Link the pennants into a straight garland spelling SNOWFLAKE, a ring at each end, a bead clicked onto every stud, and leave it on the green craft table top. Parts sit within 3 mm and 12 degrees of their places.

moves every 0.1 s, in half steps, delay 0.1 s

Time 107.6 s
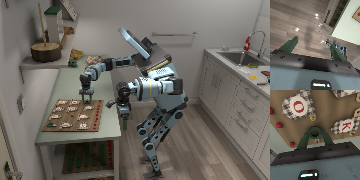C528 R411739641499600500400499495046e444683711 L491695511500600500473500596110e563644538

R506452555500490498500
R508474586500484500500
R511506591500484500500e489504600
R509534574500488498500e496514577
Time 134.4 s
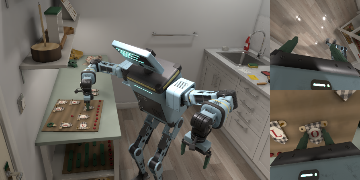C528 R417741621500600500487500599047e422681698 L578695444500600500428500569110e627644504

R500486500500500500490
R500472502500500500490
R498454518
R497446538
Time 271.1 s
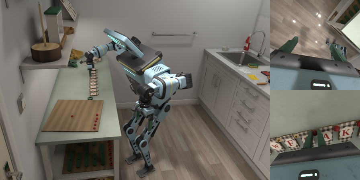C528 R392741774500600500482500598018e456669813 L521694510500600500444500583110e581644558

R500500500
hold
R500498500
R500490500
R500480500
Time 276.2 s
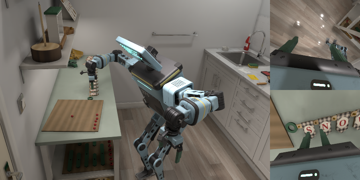C528 R413731684500600500481500598033e464675746 L550694453500600500443500582110e610644501

R471500380
R471500378e417528415
R471500378e423518408
R471498378e431518401
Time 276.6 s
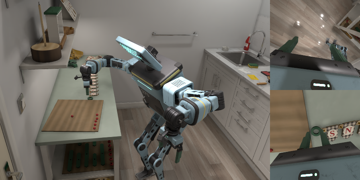C528 R407731658500600500481500598033e445682729 L550694453500600500443500582110e610644501

R471500380e438518395
R471500380
R473502381
R471498380
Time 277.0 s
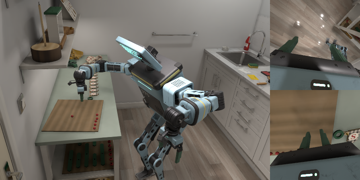C528 R402731632501600500481500598033e432686706 L550695453500600500443500582110e610644501

R471498380500502502500
R473500381
R474500385
R475506397
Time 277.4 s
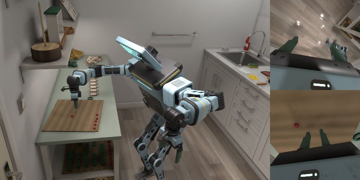C528 R397730606501600501482499598033e426687680 L550695453500600500443500582110e610644501

R479512417e507490411
R485520449
R493522478
R497518497
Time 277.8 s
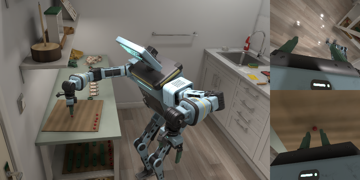C528 R394733591500600501482499598033e427686660 L550695453500600500443500582110e610644501

hold
hold
hold
R500500500
hold
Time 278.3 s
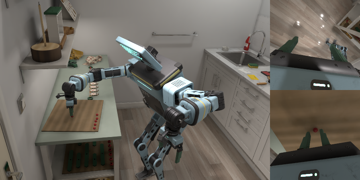C528 R393735591500600500482500598033e428687660 L550694453500600500443500582110e610644501

hold
R500512502
R500524502
R500530502500498500500
R500524502
R500516502
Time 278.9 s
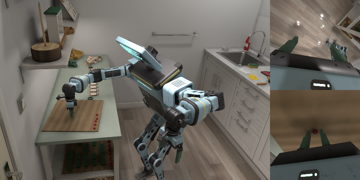C528 R393739591500600500482500598033e428689660 L550695453500600500443500582110e610644501

R500506500
hold
hold
R500500500500500500468
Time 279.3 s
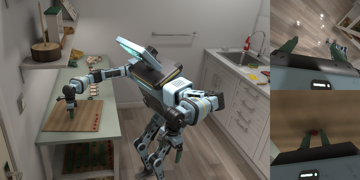C528 R393741591500600500481500598033e428690660 L550695453500600500443500582110e610644501

hold
hold
hold
R500496500
R500486500
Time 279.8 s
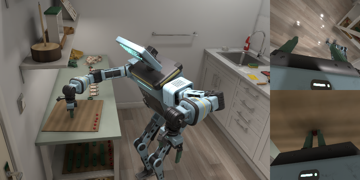C528 R393741591500600500481500598017e428690660 L550695453500600500443500582110e610644501

R500472502
R499456520
R502448546
R503462583
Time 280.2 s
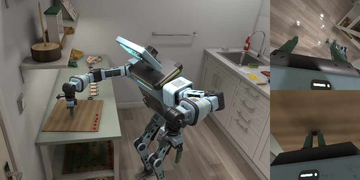C528 R393735593500600500481500598017e427687662 L550695453500600500443500582110e610644501

R504484612e497496610
R505498628e506498625
R505500628e515498621
R507502629e524498617
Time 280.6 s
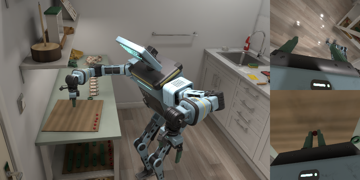C528 R393730614499600500481500598017e426686684 L550694453500600500443500582110e610644501

R506500631e533492615
R506500631
R505500628
R505500628
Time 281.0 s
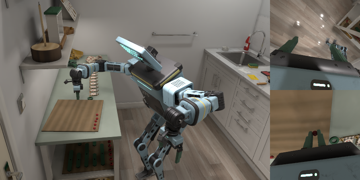C528 R394730642499600500481500598017e432685709 L550695453500600500443500582110e610645501

R505500628
R504500630
R504500630500502498500
R505498628
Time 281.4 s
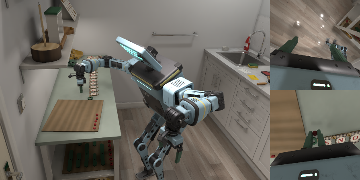C528 R394730670499600500481500598017e444682728 L550695453500600500443500582110e610645501

R505500628
R505500628
R505500628
R507500629
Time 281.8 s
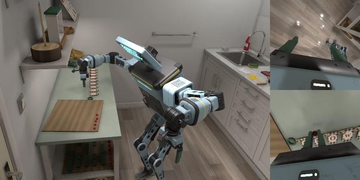C528 R394730697500600500482500598017e458677742 L550695453500600500443500582110e610645501

R507498629
R507498629e542490524
R505500628
R505500628
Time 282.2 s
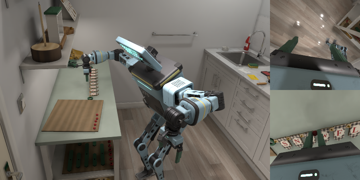C528 R395730725500600500482500598017e468673749 L550695453500600500443500582110e610645501

R506502625502500499500
R504512606
R503524583
R501530548
